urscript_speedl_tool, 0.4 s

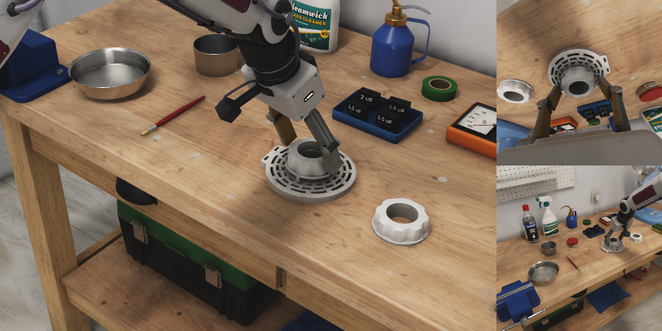R 90 633 896, 30 92 26, -66 0 76, 86. Camera 685, 0 60 80, 100 0 0

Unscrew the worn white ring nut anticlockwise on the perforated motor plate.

speedl(in_tool([-0.001, 0.004, -0.001, 0.39, 0.00, 0.91]), a=5)
rq_move(103)
